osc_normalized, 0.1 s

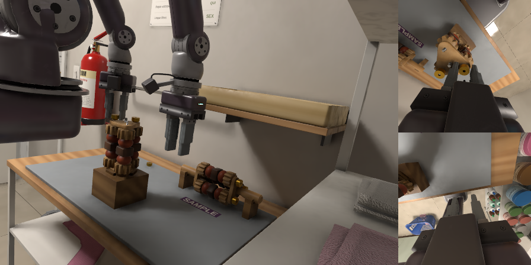R 332 -232 252, 0 0 -100, 0 -100 0, 31. L 366 59 271, 0 0 -100, -59 81 0, 31. Base. Camera -109 -621 405, 78 59 -19, 62 -77 14

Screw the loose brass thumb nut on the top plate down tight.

[0.000, 0.000, 0.000, 0.000, 0.000, 0.000, 0.34, -0.003, 0.002, 0.001, 0.000, 0.000, 0.330, 0.35, 0.000, 0.000, 0.000]
